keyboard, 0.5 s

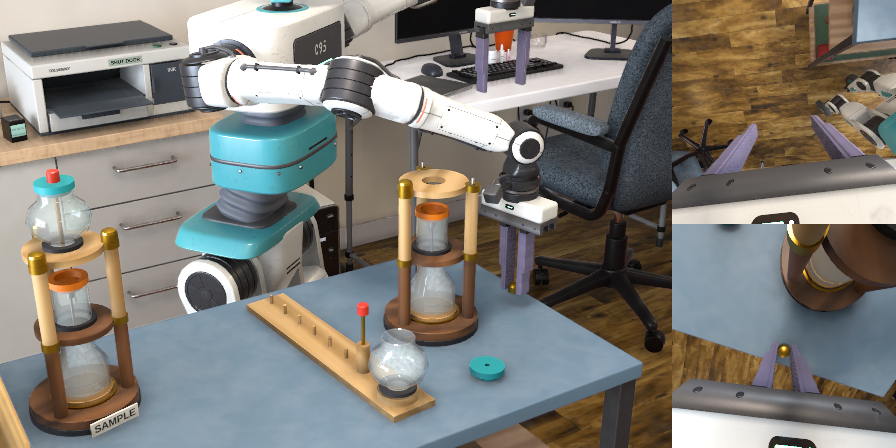R 296 739 1483, 1 100 0, -65 0 76, 22. L 352 521 2034, 0 100 1, -85 0 -53, 100. Base. Camera 779, -1 39 92, 100 2 0

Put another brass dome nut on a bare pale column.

R> a1 r107 s1 x9
